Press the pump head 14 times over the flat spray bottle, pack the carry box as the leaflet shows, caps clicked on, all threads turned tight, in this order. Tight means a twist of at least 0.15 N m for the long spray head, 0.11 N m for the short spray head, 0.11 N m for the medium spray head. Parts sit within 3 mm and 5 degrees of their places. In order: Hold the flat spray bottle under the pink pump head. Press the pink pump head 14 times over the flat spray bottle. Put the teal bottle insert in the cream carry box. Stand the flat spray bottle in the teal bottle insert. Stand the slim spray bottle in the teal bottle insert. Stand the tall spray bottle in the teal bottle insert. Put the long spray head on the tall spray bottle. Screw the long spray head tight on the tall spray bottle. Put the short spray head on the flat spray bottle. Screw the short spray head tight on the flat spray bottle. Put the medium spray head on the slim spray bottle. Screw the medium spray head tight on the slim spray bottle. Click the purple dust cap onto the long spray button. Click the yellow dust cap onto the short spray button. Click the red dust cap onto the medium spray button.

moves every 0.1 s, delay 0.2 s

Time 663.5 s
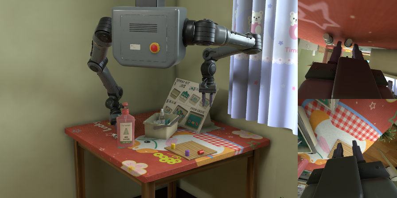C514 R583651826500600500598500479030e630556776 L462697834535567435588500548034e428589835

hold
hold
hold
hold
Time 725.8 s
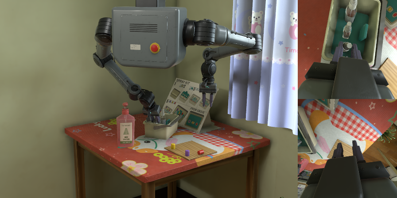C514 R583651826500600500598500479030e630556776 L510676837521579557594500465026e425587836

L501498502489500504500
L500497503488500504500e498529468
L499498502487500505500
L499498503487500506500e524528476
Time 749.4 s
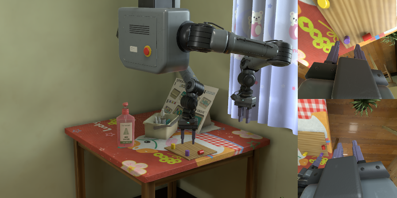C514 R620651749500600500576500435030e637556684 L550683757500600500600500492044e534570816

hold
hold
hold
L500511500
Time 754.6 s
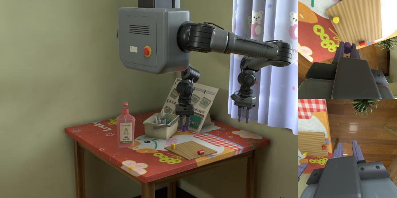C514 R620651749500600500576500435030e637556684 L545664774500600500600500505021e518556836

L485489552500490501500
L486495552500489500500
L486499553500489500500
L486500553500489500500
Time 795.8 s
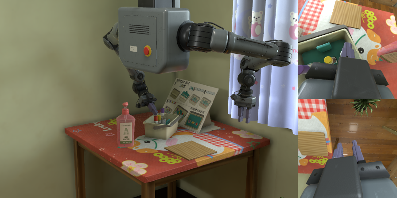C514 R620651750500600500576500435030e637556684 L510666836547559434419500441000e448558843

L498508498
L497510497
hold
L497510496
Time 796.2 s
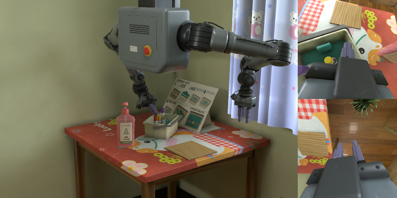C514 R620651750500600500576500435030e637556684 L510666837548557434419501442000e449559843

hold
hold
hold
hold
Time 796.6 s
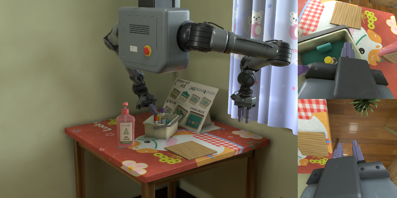C514 R620651750500600500576500435030e637556684 L510666837548557434419501442000e449559843

hold
hold
hold
hold
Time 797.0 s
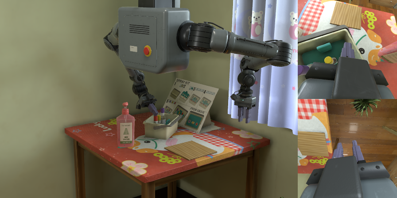C514 R620651750500600500576500435030e637556684 L510666837549557433419501442000e449559843

hold
hold
hold
hold
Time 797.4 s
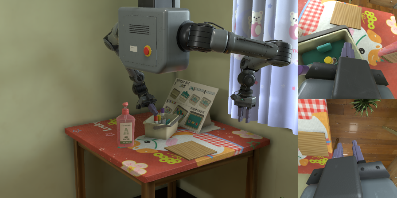C514 R620651750500600500576500435030e637556684 L510666837549557433419501442000e449559843

hold
hold
hold
hold
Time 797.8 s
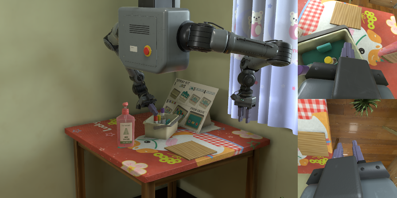C514 R620651750500600500576500435030e637556684 L510666837549557433419501442000e449559843

hold
hold
hold
hold
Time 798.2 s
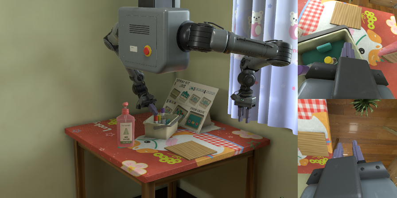C514 R620651750500600500576500435030e637556684 L510666837549557433419501442000e449559843

hold
hold
hold
hold
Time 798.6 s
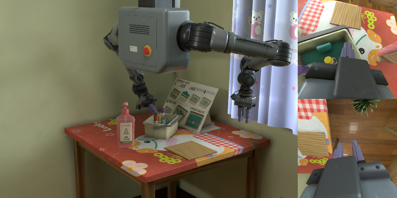C514 R620651750500600500576500435030e637556684 L510666837549557433419501442000e449559843

hold
hold
hold
hold
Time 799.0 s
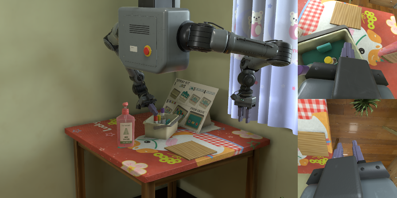C514 R620651750500600500576500435030e637556684 L510666837549557433419501442000e449559843

L498500498
L498490500502500503540
L499479504504498504540
L497474510505495507540
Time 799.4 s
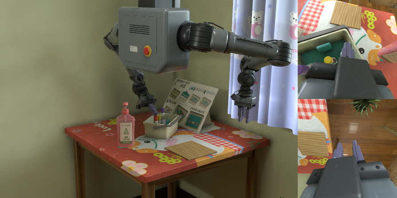C514 R620651749500600500576500435030e637556684 L510665836548558434419500441000e447557843

L493481513506493510540
L492489515508492511540
L493492516508492511540
L493493516508491511540
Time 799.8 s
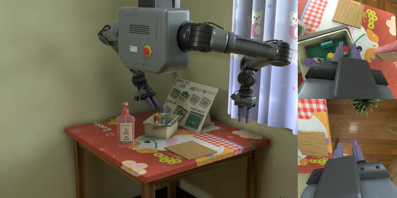C514 R620651750500600500576500435030e637556684 L508657841545569443424496435038e438549841

L493493516509491511535
L492492516509491511500
L492492516509490511500
L492492516509490510500
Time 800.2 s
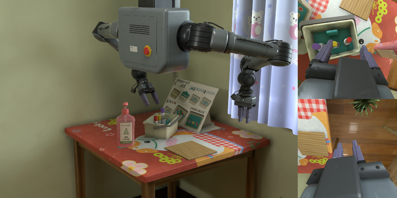C514 R620651749500600500576500435030e637556684 L505653848539582459435493424094e432545838

L492492516509490509500
L492492516509490509500
L493493514508491508500
L495493512507493506500
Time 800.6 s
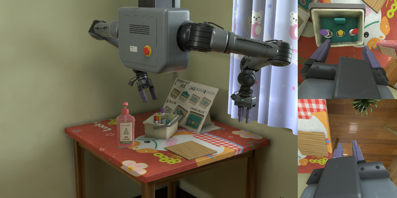C514 R620651749500600500576500435030e637556684 L501650854532591475447495415094e428543836

L496495508505495504500
L497498505503497503500
L498500502501498502500
L500500501
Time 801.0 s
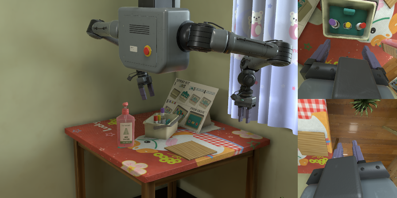C514 R620651749500600500576500435030e637556684 L499646860525596488458500409094e426542835

hold
hold
L500500500
hold
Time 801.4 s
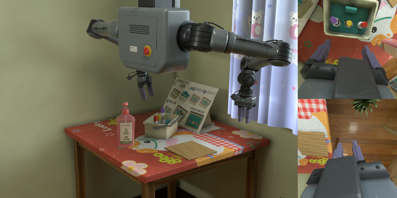C514 R620651749500600500576500435030e637556684 L498646860524596489459500409094e426542835

hold
hold
hold
hold
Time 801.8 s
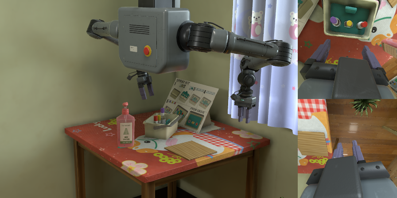C514 R620651749500600500576500435030e637556684 L498646860524596489459500409094e426542835

hold
hold
hold
hold
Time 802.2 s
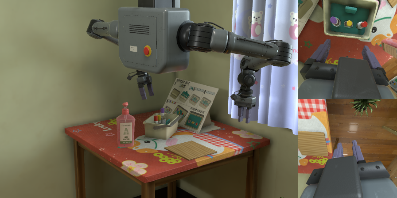C514 R620651749500600500576500435030e637556684 L498646860524596489459500409094e426542835

hold
hold
hold
hold
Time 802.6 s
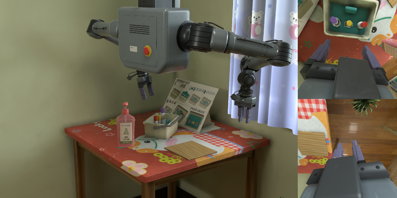C514 R620651749500600500576500435030e637556684 L498646860524596489459500409094e426542835

hold
hold
hold
hold
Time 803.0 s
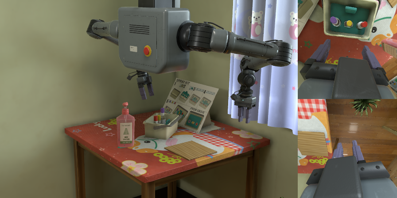C514 R620651749500600500576500435030e637556684 L498646860524596489459500409094e426542835

hold
hold
hold
hold
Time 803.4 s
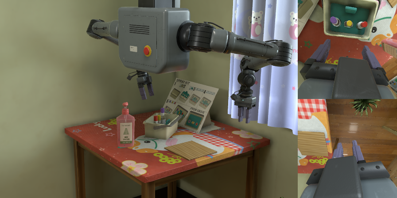C514 R620651749500600500576500435030e637556684 L498646860524596489459500409094e426542835

hold
hold
hold
hold
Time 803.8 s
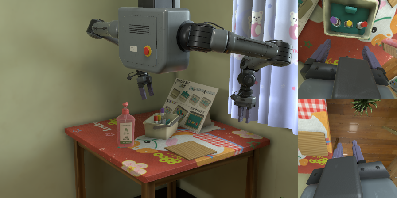C514 R620651749500600500576500435030e637556684 L498646860524596489459500409094e426542835

hold
hold
hold
hold
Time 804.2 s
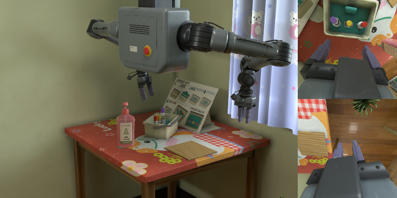C514 R620651749500600500576500435030e637556684 L498646860524596489459500409094e426542835

hold
hold
hold
hold
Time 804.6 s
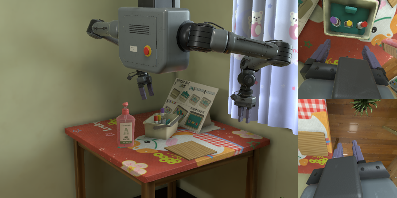C514 R620651749500600500576500435030e637556684 L498646860524596489459500409094e426542835

hold
hold
hold
hold
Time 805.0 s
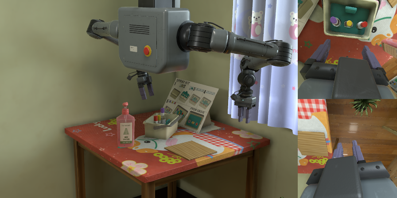C514 R620651749500600500576500435030e637556684 L498646860524596489459500409094e426542835

hold
hold
hold
hold
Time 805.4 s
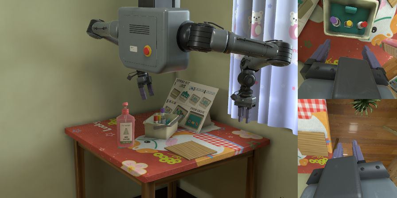C514 R620651749500600500576500435030e637556684 L498646860524596489459500409094e426542835

hold
L506509486500500499460
L513518472499500497460
L515521466499500496460
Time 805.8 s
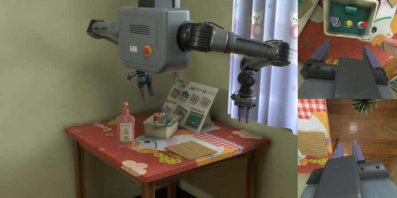C514 R620651750500600500576500435030e637556684 L499647860524596489459500409094e427542835

L514520467499500497500
L512518471498500497460
L511515476498500497467
L507510483
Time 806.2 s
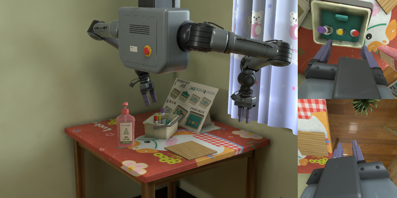C514 R620651749500600500576500435030e637556684 L505656845528595487459500409070e429544836

L505506490500500499500
L502503495500500499500
L501501498
hold
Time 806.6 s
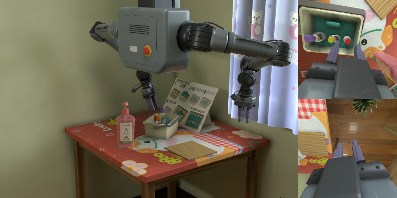C514 R620651750500600500576500435030e637556684 L508660839531594486459500409044e431546837

hold
L500500500
hold
hold
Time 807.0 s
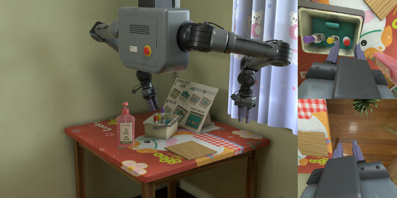C514 R620651750500600500576500435030e637556684 L508660838531594486459500409044e430546837

hold
hold
L503510498
L507520497
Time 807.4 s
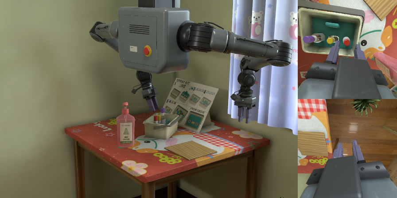C514 R620651749500600500576500435030e637556684 L508660838531594486459500409044e430546837

L507522497
L503520499
L500518500
L500515499
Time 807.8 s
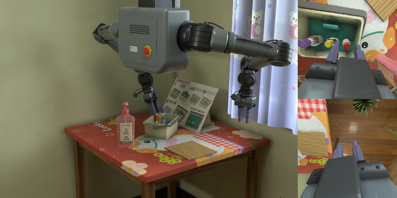C514 R620651749500600500576500435030e637556684 L510668837531594486459500409044e436550840

L501509499
hold
hold
L499499501500500500460
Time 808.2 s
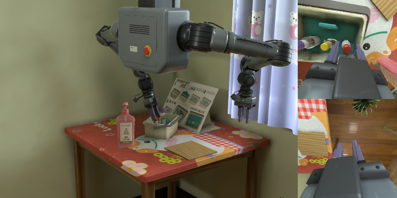C514 R620651749500600500576500435030e637556684 L511673837531594486459500409044e439552841

L500500500500500500460
L500500500500500500460
hold
hold
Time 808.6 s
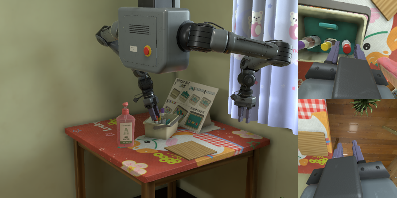C514 R620651750500600500576500435030e637556684 L511673837531594486459500409044e439552841

L500500500500500500466
hold
hold
hold
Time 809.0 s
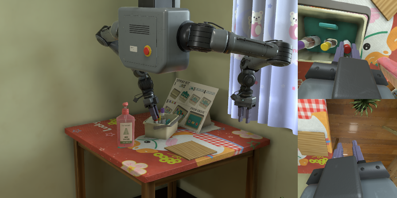C514 R620651749500600500576500435030e637556684 L511673837531594486459500409021e439552841

L500499500
L500498501
L499498502
hold
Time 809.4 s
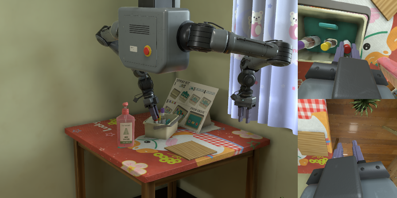C514 R620651749500600500576500435030e637556684 L510673837531594486459500409021e438552841

L499499501
L500500500
L500502500
L500503500
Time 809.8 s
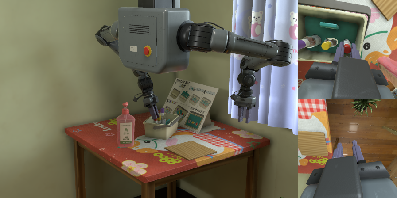C514 R620651749500600500576500435030e637556684 L510673838531594486459500409021e438552840

hold
hold
hold
hold
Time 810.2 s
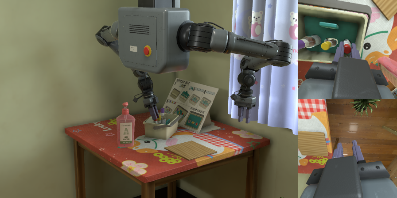C514 R620651750500600500576500435030e637556684 L510673838531594486459500409021e438552841

L500500500500500500517
hold
hold
hold
